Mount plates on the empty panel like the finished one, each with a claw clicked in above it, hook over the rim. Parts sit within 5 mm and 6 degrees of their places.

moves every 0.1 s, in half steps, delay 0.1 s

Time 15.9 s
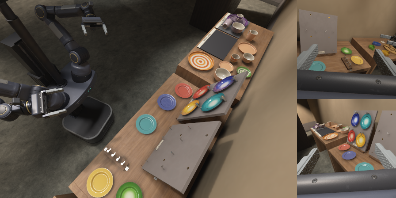C559 R406660339593507536535508407110e284641354 L430643445539510408410482460110e330651504

hold
R500494500 L500496500
R500482500e500482500 L500482500e500482500
R502466501e501464498 L500464500e500464500
R503454499e500454500 L503454499e500454500
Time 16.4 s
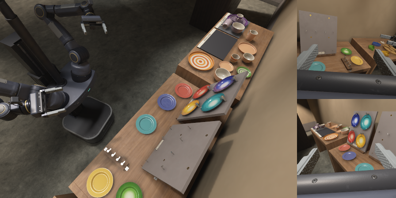C559 R406657339593507536535508407110e283640355 L430640445539510408410482460110e330650504

R501448498e501456503 L503450499e503454499
R500452500e499458502 L500452500e501456498
R500454500e500458500 L500454500e500456500
R502458501e500458500 L502458501e500458500
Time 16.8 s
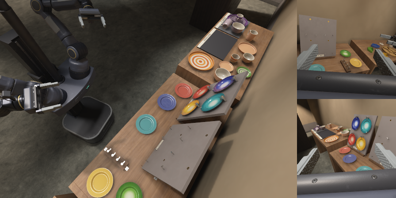C559 R406646339593507536535508407110e283631355 L430630445539510408410482460110e330640503

R502460501e500458500 L502460501e500460500
R502470501e502458496 L502468501e499462502
R501486498e500474496 Le498476504
hold
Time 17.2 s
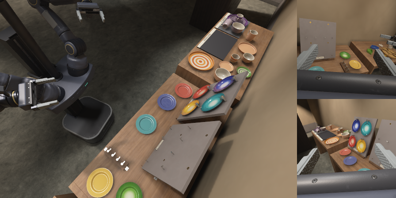C559 R406639339593507536535508407110e284622355 L430622445539510408410482460110e330631504

hold
hold
hold
hold
B504503498
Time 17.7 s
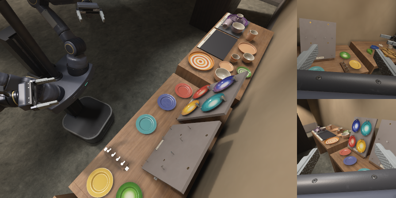C559 R406639339593507536535508407110e284621354 L430623445539510408410482460110e330630504

B511508496
B519513492
L509502500 B527518489
B534524486
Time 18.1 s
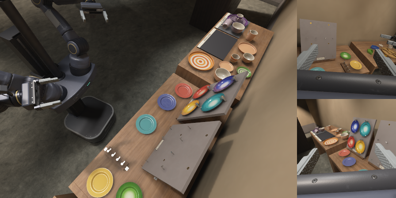C559 R411639339594507534534508406110e288620356 L436623445538510408410482461110e336630505

B540528484
B545531482
B550534480
B555537478
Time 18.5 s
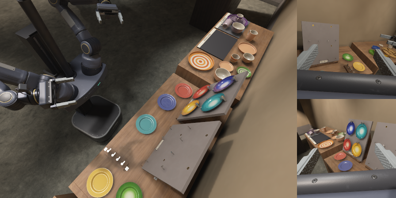C559 R428639340595507530529508405110e305620362 L459623444533510406408482466110e360630509

B557538476
B558539476
B557539477
B558539477
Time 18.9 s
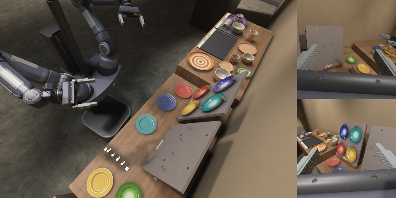C559 R452639339597507523522508403110e329621370 L490623441526510404406482472110e394630512

B555537478
B551535479
R498500499 B547532481
B542529482
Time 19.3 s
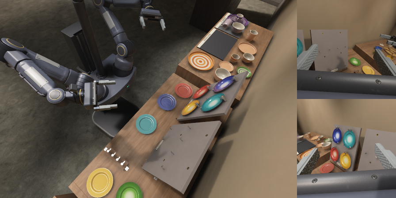C559 R474639337598507516516508402110e354621375 L518623436520510402404482479110e428630513

B535524485
B529520488
B522515491
B513509495
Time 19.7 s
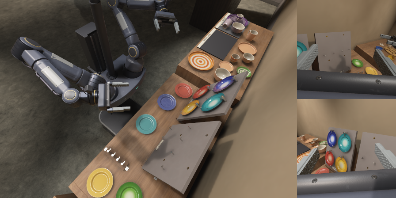C559 R488639335599507512512508401110e371621378 L536623431516510402403482483110e452630513

B506504498
hold
hold
hold
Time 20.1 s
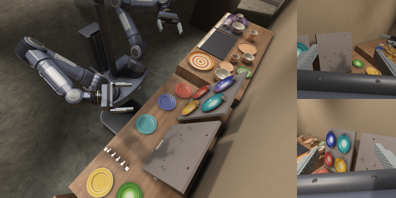C559 R490639334599507512511508401110e375621379 L539623431515510402403482483110e457630512

hold
R516522517499500502460
R533548536500498504460
R549572553499496511460
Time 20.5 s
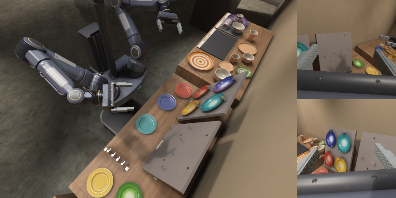C559 R491642337599508512511508401110e375621379 L539623431515510402403482483110e457630512

R559586559496496516500
R562596563494494524460
R563600561491492534460
R564600559484488539460
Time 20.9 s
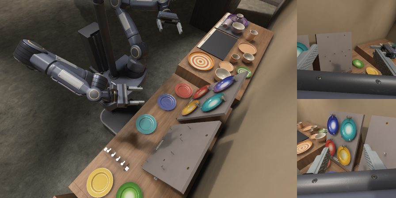C559 R504661349596522515514507401058e381616370 L539623431515510402403482483110e457630512

R565602557476484540471
R563600556470478539500
R563600556467476537500
R562600558465474536500
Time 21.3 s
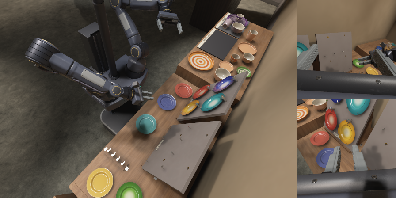C559 R517682361583552520527494404022e404606359 L539623431515510402403482483110e457630512

R559598559466470534500
R556594560466468529500
R555592562469470524500
R554590565470470518500
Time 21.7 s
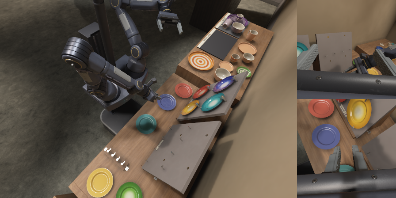C559 R530704374563575520550480416022e438601357 L539623431515510402403482483110e457630512

R553588570472468514500
R553586571474468511500
R552584573475468505500
R551582575476470498500
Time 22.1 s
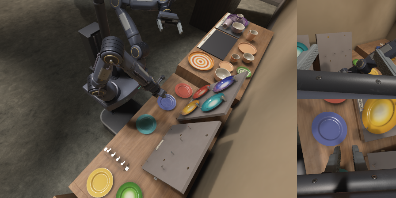C559 R542723389551585517571471435022e468606368 L539623431515510402403482483110e457630512

R551578575478472495500
R550578579481472490500
R549576583481474485500
R550574581482476483500
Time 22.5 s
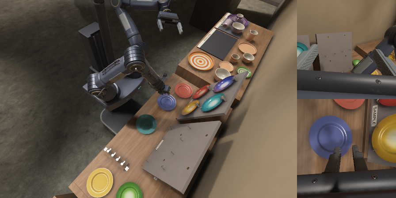C559 R553741406551585513580458458022e491621374 L539623431515510402403482483110e457630512

R549574586481476481500
R548572585481478476500
R546572584480480473500
R547572582477480474500
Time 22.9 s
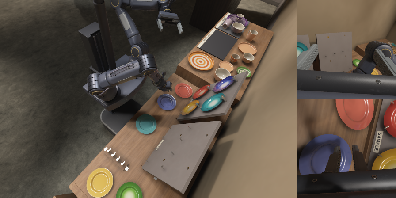C559 R564758425561579510579442479022e506641385 L539623431515510402403482483110e457630512

R546574579476478473500
R538560557476480478500
R527544535480482482500e497562564
R517520516488488489500e495530534
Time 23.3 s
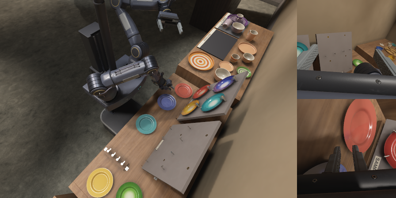C559 R573773439572570507570428502022e511661403 L539623431515510402403482483110e457630512

hold
hold
hold
hold
hold
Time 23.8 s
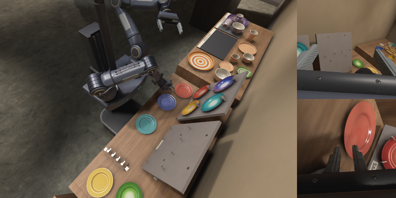C559 R574775441573567507567426507022e510665408 L539623431515510402403482483110e457630512

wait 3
R509508500
R521518500
R529526502
R530528503
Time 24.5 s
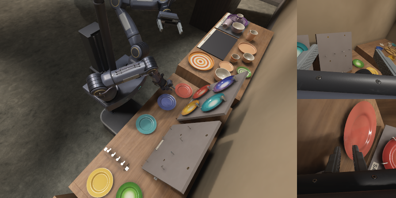C559 R576777441573567507567426507022e511668408 L539623431515510402403482483110e457630512

R529526504
R530522503
R526512503
R518504501
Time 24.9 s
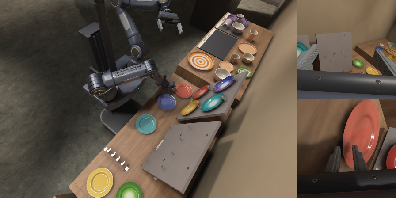C559 R583782442573567507567426507022e511676409 L539623431515510402403482483110e457630512

R509500500
hold
R500498500
R500498500500500500478
hold
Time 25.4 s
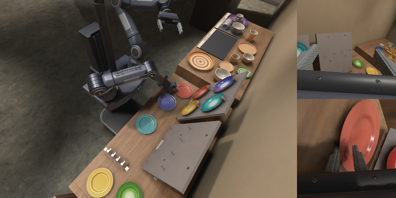C559 R586783442573567507567426507022e511678410 L539623431515510402403482483110e457630512

hold
hold
hold
hold
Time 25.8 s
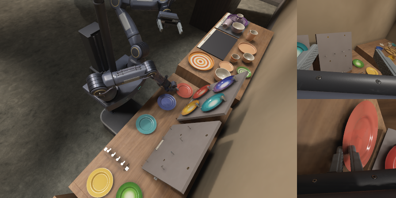C559 R586782442574566507566425507011e511677410 L539623431515510402403482483110e457630512

R495484497
R495458497
R493438496
R493424496
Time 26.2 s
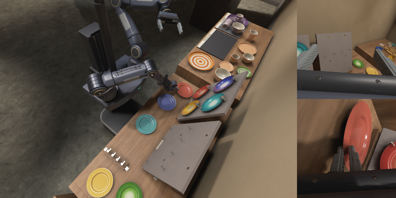C559 R587778442575566507565425507008e511673409 L539623431515510402403482483110e457630512

R491414495497496505500
R488410493491490504500
R478404477479476500500
R460408460466460500500
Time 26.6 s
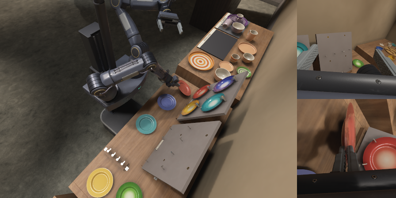C559 R586760441573567508566426511004e508656408 L539623431515510402403482483110e457630512

R448420445462452502500
R443428437463450505500
R443434429462450507500
R444440422462448507500
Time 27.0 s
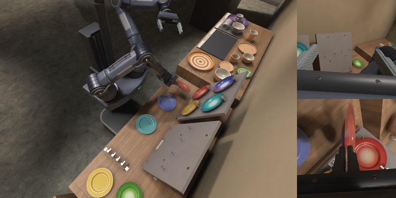C559 R575743431568572514558436550004e499635401 L539623431515510402403482483110e457630512

R447448417463448510500
R448450406465448511500
R454456403467450512500
R458460396464448512500
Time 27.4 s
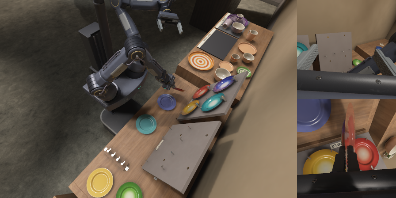C559 R564732414556581518536457583004e489620389 L539623431515510402403482483110e457630512

R466466391466448513500
R469470384467448514500
R474472375466446516500
R480476373467448519500
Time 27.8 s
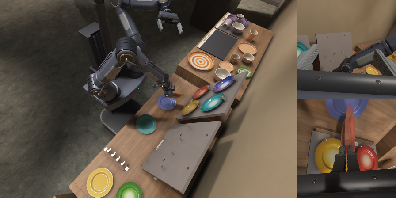C559 R556724391540591515504482598004e481613376 L539623431515510402403482483110e457630512

R486482370469448520500
R490486366471448521500
R494494363475448521500
R498500369478450520500
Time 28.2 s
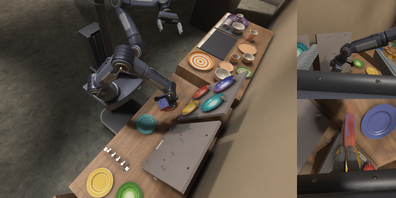C559 R553720364521598506466502594004e480614363 L539623431515510402403482483110e457630512

R504506370478448515500
R511512383481448510500
R512520411488454505500
R510522447494466503500
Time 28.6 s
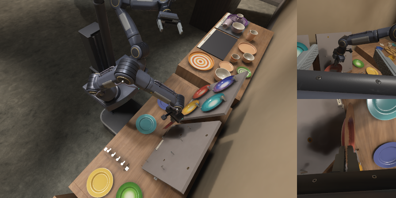C559 R554722337508600496433509574004e484621352 L539623431515510402403482483110e457630512

R506514476496480503500
hold
hold
hold
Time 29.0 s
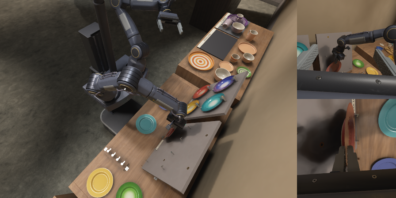C559 R555725330507600494421509561004e486625348 L539623431515510402403482483110e457630512

R497498501
hold
R496498503
R496498503
hold
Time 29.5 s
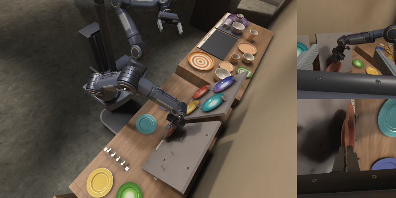C559 R555726330507600494421509561004e486625348 L539623431515510402403482483110e457630512

hold
R505510496
R509524491499500497500
R506530494
R500526500
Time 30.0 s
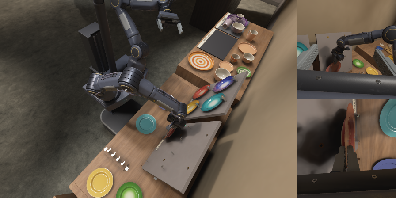C559 R556728329507600494421510561004e488627347 L539623431515510402403482483110e457630512

R494524503
R491520504
R494510503
R496502503
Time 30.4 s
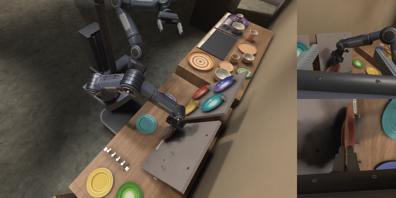C559 R556734329508600494422510561004e490629347 L539623431515510402403482483110e457630512

hold
hold
R497498501500500500513
hold
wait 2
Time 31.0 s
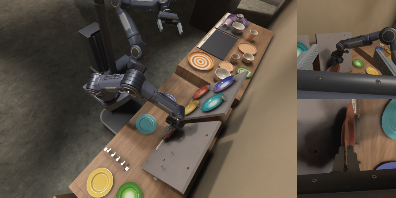C559 R556735330508600494422510561004e490629347 L539623431515510402403482483110e457630512

hold
hold
R499500497
R509502491497500496500
R519504485495500493500
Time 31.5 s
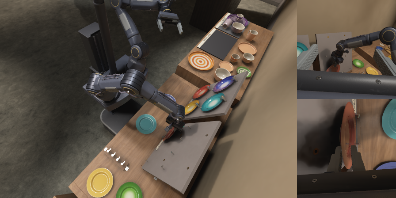C559 R556735329508600494422510561017e490630347 L539623431515510402403482483110e457630512

R524506481493500492500
R522504480493500492500
R517494486493500492500
R509480491495500493500
